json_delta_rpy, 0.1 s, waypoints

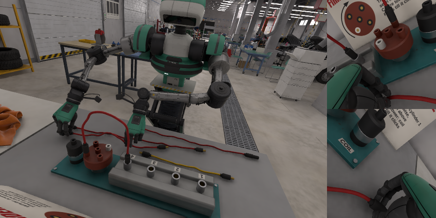R 531 -365 29, 2 -18 -98, 99 12 0, 13, tips 15 33 124, 24 61 125, 6 61 125, -10 43 56, -22 42 51. L 510 -63 46, 3 -9 -100, -98 -19 -1, 0, tips 17 -38 126, 25 -53 126, 6 -49 125, -10 -43 56, -22 -42 51. Base. Camera 989 176 523, -86 -19 -48, -28 95 11

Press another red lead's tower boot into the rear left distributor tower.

{"right": {"position": {"x": -0.1, "y": 0.3, "z": 0.1}, "rotation": {"roll": 0.3, "pitch": -0.2, "yaw": -0.1}, "grip": 0.00, "thumb": {"thumb_x": 4.2, "thumb_y": 28.0, "thumb_z": -12.0}, "index": {"index_x": -2.5, "index_y": -13.8, "index_z": -5.0}, "middle": {"middle_x": -0.9, "middle_y": -13.1, "middle_z": -6.1}, "ring": {"ring_x": 0.3, "ring_y": -0.3, "ring_z": 0.0}, "little": {"little_x": 0.7, "little_y": -0.8, "little_z": 0.8}}, "left": {"position": {"x": -0.3, "y": 0.3, "z": 0.3}, "rotation": {"roll": -0.1, "pitch": 0.1, "yaw": -0.3}, "thumb": {"thumb_x": 0.0, "thumb_y": -9.9, "thumb_z": -6.5}, "index": {"index_x": -2.5, "index_y": -1.1, "index_z": -2.6}, "middle": {"middle_x": -0.1, "middle_y": -6.2, "middle_z": -2.1}, "ring": {"ring_x": 0.0, "ring_y": 1.0, "ring_z": 3.4}, "little": {"little_x": 0.5, "little_y": 1.5, "little_z": 3.4}}, "base": {"forward": 0.3, "left": -0.6, "turn_left": 0.0}}
